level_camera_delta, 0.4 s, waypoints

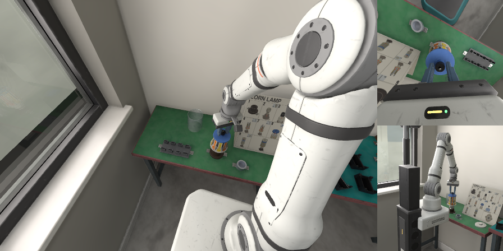R 158 589 409, 0 100 0, -96 0 -28, 30. Base. Camera 1547, 0 80 60, 100 0 0

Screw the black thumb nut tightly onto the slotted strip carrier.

R500502500500475500508 B500500500
